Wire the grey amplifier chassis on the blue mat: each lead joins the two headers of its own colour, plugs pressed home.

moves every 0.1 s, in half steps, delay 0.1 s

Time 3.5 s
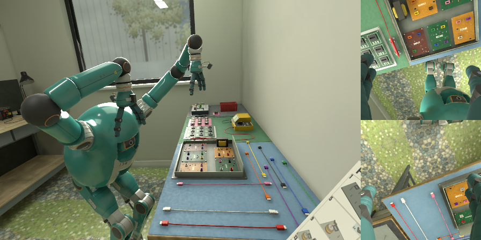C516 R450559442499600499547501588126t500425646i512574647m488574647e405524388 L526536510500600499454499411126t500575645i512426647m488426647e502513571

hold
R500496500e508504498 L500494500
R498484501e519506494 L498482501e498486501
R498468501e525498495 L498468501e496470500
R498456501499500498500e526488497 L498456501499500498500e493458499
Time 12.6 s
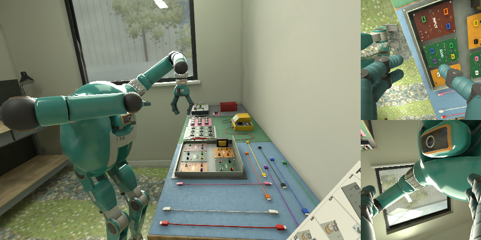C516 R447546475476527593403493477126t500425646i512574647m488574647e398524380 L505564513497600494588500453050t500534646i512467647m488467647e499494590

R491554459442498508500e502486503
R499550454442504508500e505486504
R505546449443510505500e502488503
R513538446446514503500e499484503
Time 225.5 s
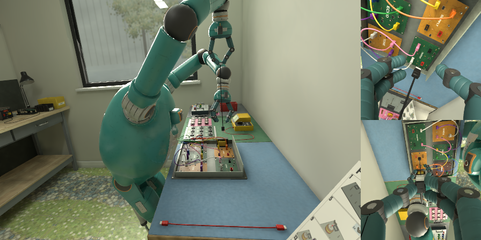C516 R548502464502599513402500517009t500486645i512513647m488512647e507474402 L553572490488594467596519519042t500530646i512471646m488471647e544495578

hold
hold
hold
hold
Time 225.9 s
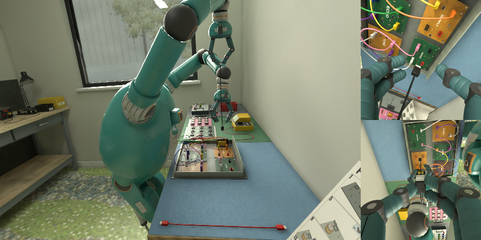C516 R548502464502599513402500517009t500486645i512513647m488512647e507474402 L553572490488594467596519519042t500530646i512471646m488471647e544495578

hold
hold
hold
hold
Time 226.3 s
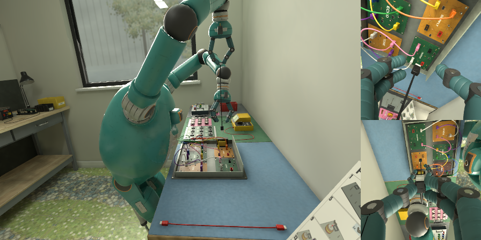C516 R548502464502599513402500517009t500486645i512513647m488512647e507474402 L553572490488594467596519519042t500530646i512471646m488471647e544495578

hold
hold
hold
hold
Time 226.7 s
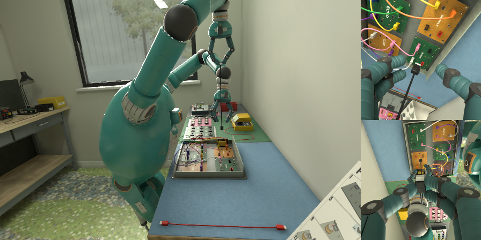C516 R548502464502599513402500517009t500486645i512513647m488512647e507474402 L553572490488594467596519519042t500530646i512471646m488471647e544495578

hold
hold
L491502489497498499500t500496500i500504500m500505500
L483502475493494499500t500495500i500509500
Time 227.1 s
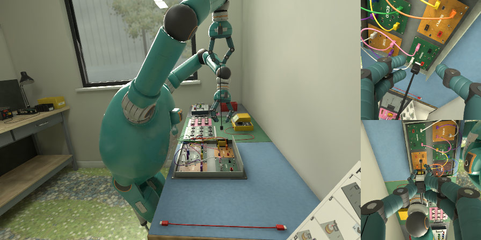C516 R548502464502599513402500517009t500486645i512513647m488512647e507474402 L553572490488594467596519519042t500530646i512471646m488471647e544495578

L489504465493492499500t500495500i500510500m500505500
L502506462493494499500t500495500i500504500m500505500
L506516474t500495500i500503500m500505500
L504522486t500499500i500501500m500501500
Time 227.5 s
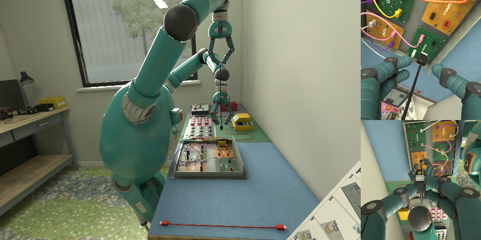C516 R548502464502599513402500517009t500486645i512513647m488512647e507474402 L552573482490592462596519522029t500524645i512479646m488477647e545494575

L502520495t500495499i500505499m500504499e504500491
L501514497t500498500i500501500m500502500
L500508500t500493498i500504499m500506499
Lt500499500i500501500m500501500
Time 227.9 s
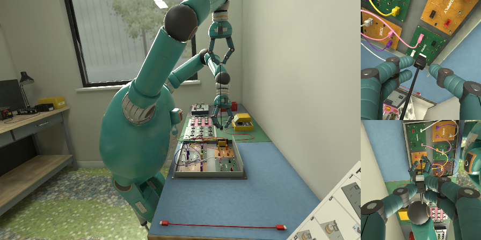C516 R548502464502599513402500517009t500486645i512513647m488512647e507474402 L552577481490592462595520522022t500520645i512482646m488480646e547495572

Lt500501500i500499500
Lt500498501i500502501m500503500
Li500503501
Lm500504500
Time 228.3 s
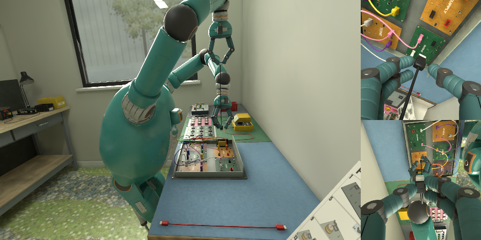C516 R548502464502599513402500517009t500486645i512513647m488512647e507474402 L552578481490592462595520522018t500518645i512483646m488483646e547495572

Lt500496500i500505500m500504500
Lt500495500i500505500m500504500
Li500505500m500504500
Lt500501500i500501500m500504500
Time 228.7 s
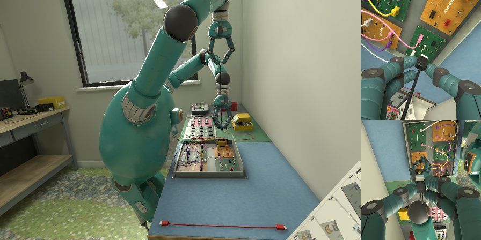C516 R548502464502599513402500517009t500486645i512513647m488512647e507474402 L552578481490592462595520522010t500514646i512487647m488487646e547495572

Lt500501500m500504500
Lm500504500
Lm500504500
Lm500504500
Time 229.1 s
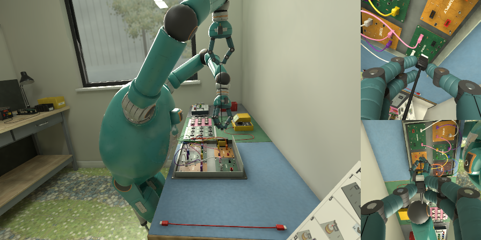C516 R548502464502599513402500517009t500486645i512513647m488512647e507474402 L552578481490592462595520522009t500515646i512487647m488492646e547495572

Lt500497499i500504499m500501500
Lt500492497i500507497m500503498
Lt500488495i500510496m500505497
Lt500488495i500510496m500506497
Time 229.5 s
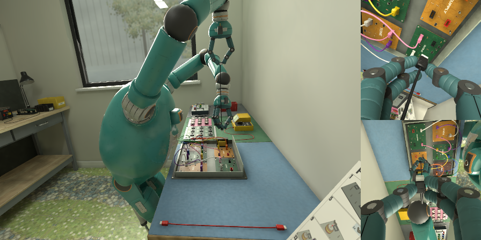C516 R548502464502599513402500517009t500486645i512513647m488512647e507474402 L552578481490592462595520522004t500513645i512488647m488495645e547495572

Li500511496
Lt500491496i500513495
Rt500509496i500495498
Lt500490496i500512496
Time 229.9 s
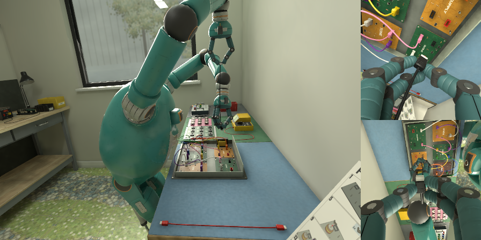C516 R548502464502599513402500517009t500486645i512513647m488512647e507474402 L552578481490592462595520522001t500511644i512487647m488499643e547495572

hold
hold
R498518485508500498500 L501486511
R498538469517498497500 L504472523
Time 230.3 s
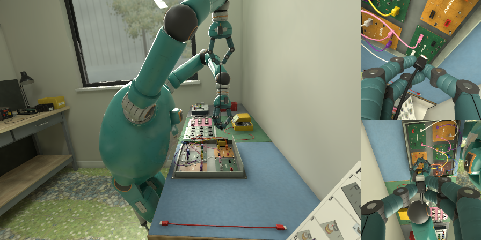C516 R548502464503599514401500517009t500486645i512513647m488512647e507474402 L552577482490592462595520522000t500510644i512486648m488499643e547495572

R497556454525498495500 L505460529501498502500
R496570449532498496500e459560399 L504454535
R497586451543498494500t500509496i500494498e444578389 L504444539502500503500
R497600458552498494500e433594391 L506434543502500503500
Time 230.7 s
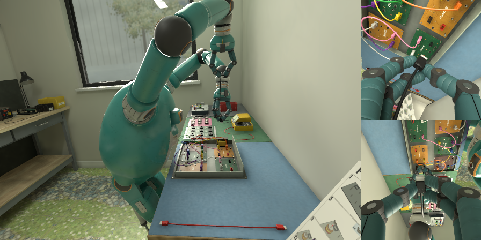C516 R548516455506594535401500516009t500486645i512513647m488512647e501484384 L553568489490592462595520523000t500510644i512486648m488499643e543494579

R500608475555498492500t500510496m500491496e430594409 L508422539505498504500
R503610494558496492500t500511496i500493498m500490496e438586432 L506414535505498504500
R505606513560496491500t500512495i500492497m500489496e454574452 L505406525505498504500
R507600528560496491500e477556472 L503404514503498505500
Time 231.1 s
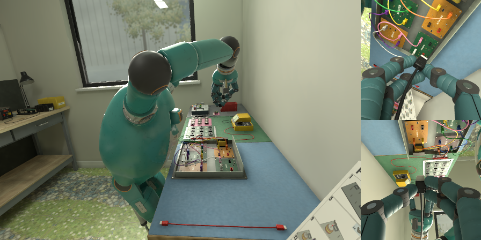C516 R547539452509570570401500513009t500486645i512513647m488512647e487504364 L554550497488592464594522525000t500510644i512486648m488499643e536490587

R509594541558498492500 L504410502504498507500
R512586549554498494500 L503416494
R513582555550498495500 L501424486504500502500
R514580561547498494500 L500430479504500502500
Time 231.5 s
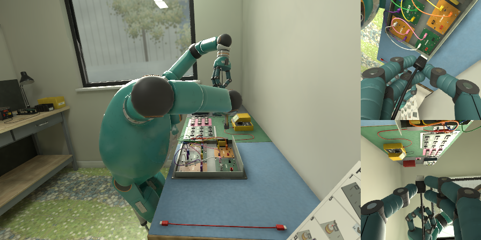C516 R549559462510535593401499511009t500486645i512513647m488512647e488516360 L555531498485593466593525527000t500510644i512486648m488499643e533485586

R511574560543500494500 L501438477502498503500
R510562554536500495500e550614515 L501446477502498503500
R508548546528500496500t500510496i500494498m500491496e539592519 L498456480
R506536538519500496500t500509497i500495499m500492497e527572519 L497462483
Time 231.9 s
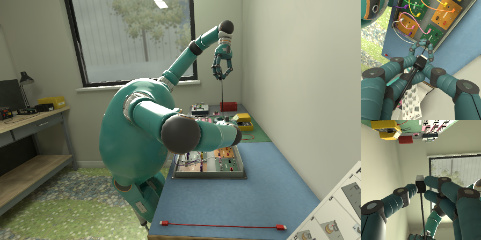C516 R551573475510506599401499510009t500486645i512513647m488512647e501540362 L554518493483593468592527528000t500510644i512486648m488499643e533481578

R504524523511500499500t500504498i500497499m500496498 L499476489
R500510509t500500499i500500499m500500501
R501502502t500499500i500501500m500502500
Rt500498500i500503500m500503500
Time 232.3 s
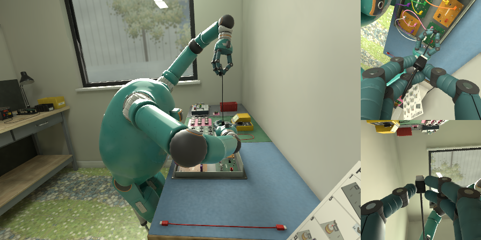C516 R552577479510499600400500510011t500485645i512514647m488513647e505550365 L554513491483593468592527528000t500510644i512486648m488499643e533478574

R500500500t500497500i500504500m500504499 L502500499
Rt500491500i500509500m500510500
Rt500490500i500510500m500511500 L500500500
hold
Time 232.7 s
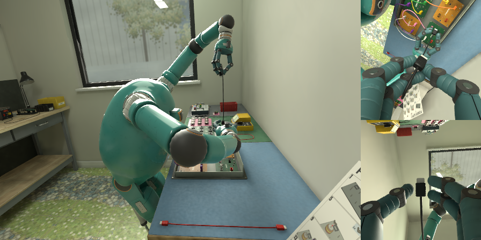C516 R552577479510500600400500510023t500479645i512520647m488519647e505550365 L554513491483593468592527528000t500510644i512486648m488499643e533479574

hold
Rt500498500
hold
hold
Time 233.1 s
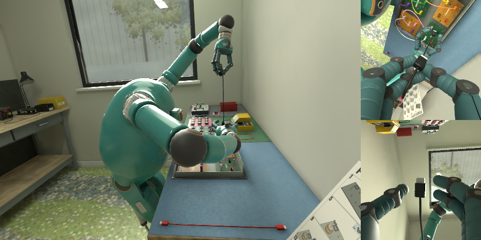C516 R552577479510500600400500510035t500473645i512525647m488526647e505550365 L554513491483593468592527528000t500510644i512486648m488499643e533479574

hold
R501500497
R500498496494500501500
R500496496487500505500
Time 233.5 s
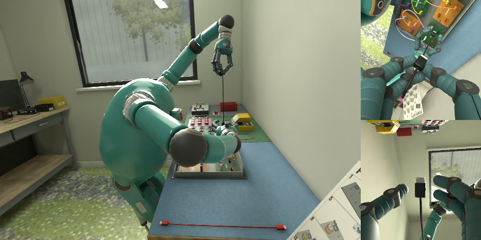C516 R552577479510500600400500510035t500473645i512526647m488526647e505550365 L554513491483593468592527528000t500510644i512486648m488499643e533479574

R502492495479498507500
R501490493471496510500
R500488491464496514500
R501488490459496517500e511400515
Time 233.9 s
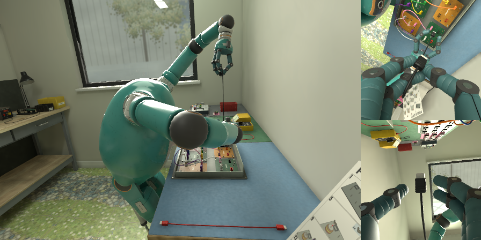C516 R552576477508518598401495509035t500473645i512526647m488526647e506538364 L554513491483593468592527528000t500510644i512486648m488499643e533479574

R501486490451496519500e511398524
R502486487446496522500e515396535
R505484488446496522500e519404542 Le495494498
R505488488447496521500
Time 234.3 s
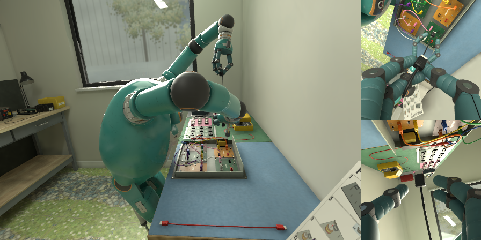C516 R552573474500553585402484510035t500473645i512526647m488526647e508516369 L554513491483593468592527528000t500510644i512486648m488499643e533479574

R504486491453498518500
R502490492461498516500
R502490492468498513500
R502492492475498512500
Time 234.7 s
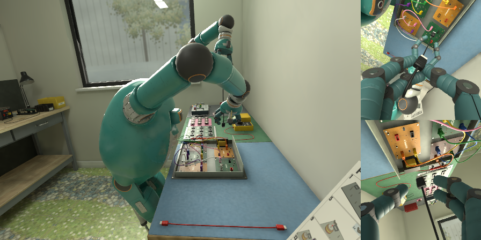C516 R553571471490576564404475514035t500473645i512526647m488526647e513500380 L554513491483593468592527528000t500510644i512486648m488499643e532478574

R502494495483498507500
hold
hold
R499500503t500501500i500498500m500498500
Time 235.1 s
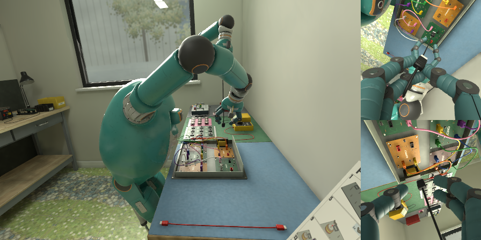C516 R553570470486582556405473516035t500473645i512526647m488526647e515496385 L554513491483593468592527528000t500510644i512486648m488499643e532478574

R501498513501504502500t500505500i500494500m500494500
R501498527501510502500
R503502533501510502500t500505500i500495500m500495500
R502508531501508502500t500502499i500497499m500498499
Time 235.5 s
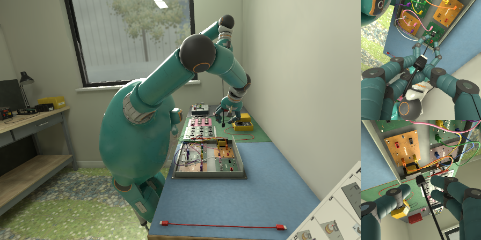C516 R553570474488582557406472520027t500477645i512521647m488521647e516495387 L554513491483593468592527528000t500510644i512486648m488499643e532478574

R501514522t500506498i500495498m500495498
R500518512t500501500i500499500m500499500
R500516504
R499512503t500499501
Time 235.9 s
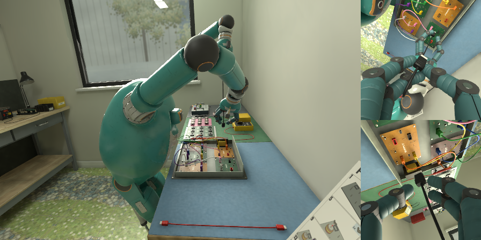C516 R554573478489581557407471523020t500481645i512518646m488518646e519495390 L554513491483593468592527528000t500510644i512486648m488499643e532478574

Ri500501500
R500502500
Rt500503500i500495500m500496500
Rt500504500m500495500
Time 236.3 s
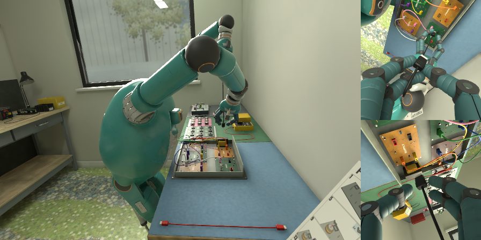C516 R554574478489581557407471523022t500480645i512519647m488519647e519495390 L554513491483593468592527528000t500510644i512486648m488499643e532478574

Rt500504500m500495500
Rt500504500i500495500m500495500
Rt500504500i500495500m500495500
Rt500504500i500495500m500495500
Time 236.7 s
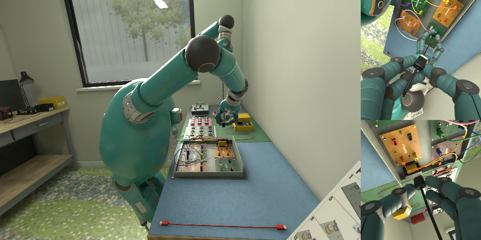C516 R554574478489581557407471523011t500485645i512513647m488513647e519495390 L554513491483593468592527528000t500510644i512486648m488499643e532478574

Rt500499500i500499500m500494500
Rm500494500
Rm500494500
Rt500506498i500495498m500498498
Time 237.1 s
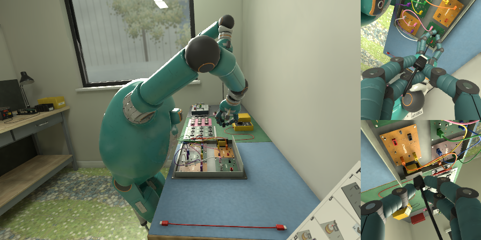C516 R554574478489581557407471523008t500484646i512512647m488507647e519495390 L554513491483593468592527528000t500510644i512486648m488499643e532478574

Rt500511497i500491497m500496497
Rt500514495i500488495m500495496
Rt500511495
Rt500509496i500486495
